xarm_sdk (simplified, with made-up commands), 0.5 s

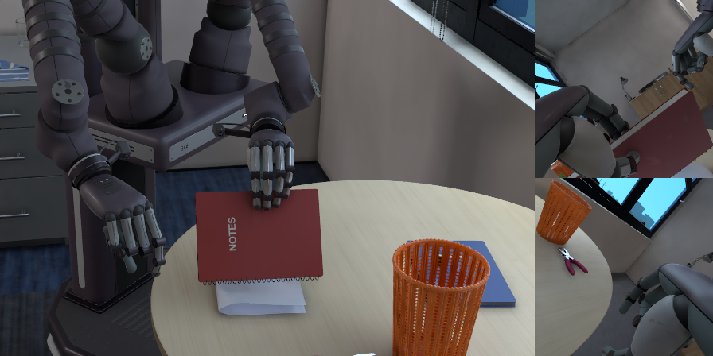R 489 -659 871, 33 -7 -94, 92 -20 34, 29, tips 15 10 140, 15 73 140, 6 35 80, -9 32 70, -22 32 63. L 546 -419 894, 39 -57 -72, -41 60 -69, 7, tips 16 -31 138, 20 -54 140, 4 -53 140, -12 -52 136, -27 -54 121. Camera 1252 -1554 1589, -47 77 -43, 84 54 4
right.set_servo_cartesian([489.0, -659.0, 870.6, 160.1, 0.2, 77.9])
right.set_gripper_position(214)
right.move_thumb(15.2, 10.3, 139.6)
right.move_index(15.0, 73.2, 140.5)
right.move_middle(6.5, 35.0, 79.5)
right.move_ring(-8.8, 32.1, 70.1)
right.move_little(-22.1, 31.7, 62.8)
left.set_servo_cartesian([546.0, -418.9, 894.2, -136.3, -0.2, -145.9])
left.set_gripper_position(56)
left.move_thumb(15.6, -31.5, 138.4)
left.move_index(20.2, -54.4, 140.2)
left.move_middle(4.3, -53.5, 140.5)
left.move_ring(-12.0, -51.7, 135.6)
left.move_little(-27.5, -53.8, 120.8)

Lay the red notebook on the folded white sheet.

right.set_servo_cartesian([488.9, -659.5, 870.4, 160.1, 0.1, 77.9])
right.set_gripper_position(212)
right.move_thumb(15.5, 10.4, 139.6)
right.move_index(15.0, 73.0, 140.5)
right.move_middle(6.5, 35.0, 79.6)
right.move_ring(-8.8, 32.1, 70.2)
right.move_little(-22.2, 31.7, 62.9)
left.set_servo_cartesian([545.7, -418.5, 866.6, -136.1, -0.1, -145.9])
left.set_gripper_position(0)
left.move_thumb(13.8, -51.4, 131.7)
left.move_index(19.4, -39.5, 132.9)
left.move_middle(4.5, -49.6, 138.8)
left.move_ring(-11.4, -47.1, 133.5)
left.move_little(-27.5, -54.2, 120.8)
